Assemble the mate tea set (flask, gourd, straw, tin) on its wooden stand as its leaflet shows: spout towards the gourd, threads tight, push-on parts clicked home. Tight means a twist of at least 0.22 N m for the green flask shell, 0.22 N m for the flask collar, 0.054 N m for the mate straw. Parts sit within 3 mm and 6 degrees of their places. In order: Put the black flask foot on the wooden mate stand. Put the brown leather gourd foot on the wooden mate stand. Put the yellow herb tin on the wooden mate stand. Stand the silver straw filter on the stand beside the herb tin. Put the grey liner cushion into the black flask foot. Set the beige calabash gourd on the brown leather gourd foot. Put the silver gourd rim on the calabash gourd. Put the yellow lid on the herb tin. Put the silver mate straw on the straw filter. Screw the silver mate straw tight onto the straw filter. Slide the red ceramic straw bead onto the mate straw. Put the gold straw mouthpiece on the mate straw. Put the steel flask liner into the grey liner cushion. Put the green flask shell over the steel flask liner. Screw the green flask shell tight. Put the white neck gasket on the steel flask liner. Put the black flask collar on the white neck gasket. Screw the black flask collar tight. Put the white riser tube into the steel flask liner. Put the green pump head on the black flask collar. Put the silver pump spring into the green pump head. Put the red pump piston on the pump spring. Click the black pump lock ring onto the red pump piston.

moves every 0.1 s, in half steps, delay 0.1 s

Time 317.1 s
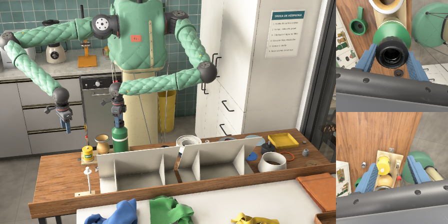C529 R359765680500600500440500580061e273660758 L432765697500600500535500594059e555680699

L501500504500604500500e481462487
L501500504498604501500
L500500503500606500500
L500500503500606500500
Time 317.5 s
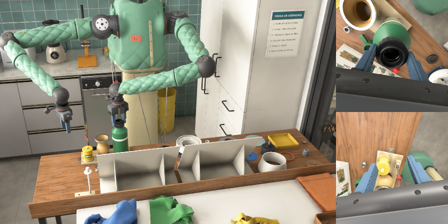C529 R359765680500600500440500580061e273660758 L432765697500600500590500543059e552671697

L501500504498604501500e479468490
L502500503498604501500
L501500504498606501500
L500500503498606501500
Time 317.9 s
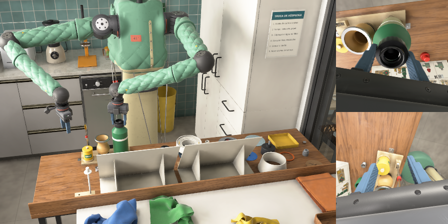C529 R359765680500600500440500580061e273660758 L432765697500600500595500468059e550664695

L500500503500606500500e477470492
L502500503500598500500
L501500504498562501500
hold
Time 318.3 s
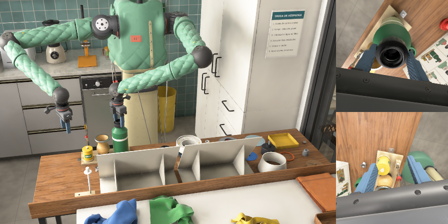C529 R359765680500600500440500580061e273660758 L432765697500600500556500417059e547658694

L501500504500504500500
hold
hold
L502496503
hold
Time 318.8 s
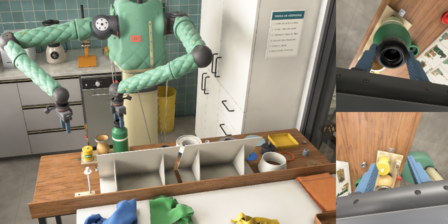C529 R359765680500600500440500580061e273660758 L432765697500600500554500416059e547657694

hold
hold
L501498504500500500510
hold
hold
